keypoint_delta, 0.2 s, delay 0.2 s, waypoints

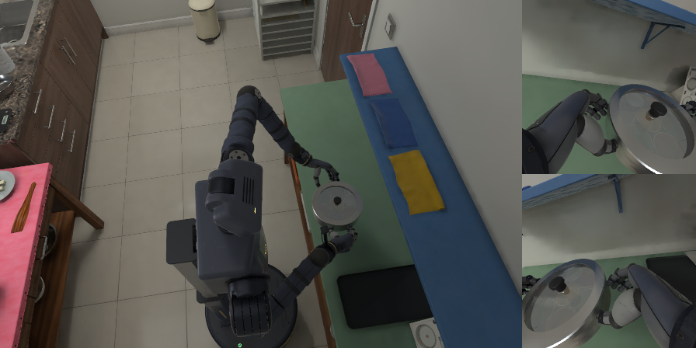R 244 1374 533, 2 65 76, 100 0 -3, 51, tips 15 15 124, 21 80 125, 4 81 125, -13 83 122, -28 85 109. L 214 1378 740, 25 65 -72, -94 0 -33, 57, tips 7 -13 124, 18 -89 125, 4 -80 125, -12 -78 122, -28 -79 110. Base. Camera 2378, -5 86 50, 100 6 0

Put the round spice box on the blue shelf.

R496497511501497501492497503t504499500i502496500m500500500r500500500l500501500 L502497493513498502486497490t509498501i503507501m500499500r500500500 B500500500
